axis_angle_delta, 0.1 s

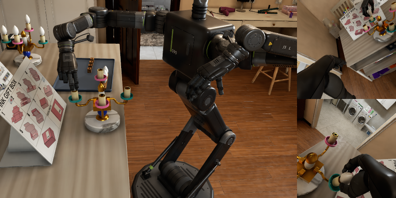R 529 -117 1062, -3 1 -100, 34 94 0, 25, tips 15 26 124, 24 65 125, 6 67 125, -10 40 64, -21 39 58. L 236 341 1183, 0 0 -100, -94 34 -1, 96, tips 15 12 123, 21 -106 124, 4 -106 125, -13 -107 122, -28 -104 102. Base. Camera 857 911 1652, -48 -70 -52, -84 54 5

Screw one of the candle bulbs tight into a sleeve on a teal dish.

right position: 0.1 0.0 0.1; rotation: -0.03 0.00 -1.00 1.5; gripper: 1.0; thumb: 0.1 1.2 -0.3; index: -0.1 -0.6 -0.1; middle: 0.0 -0.6 -0.2; ring: 0.0 0.0 -0.3; little: 0.1 0.1 -0.3
left position: 0.0 0.0 0.0
base: 0.0 0.0 0.0
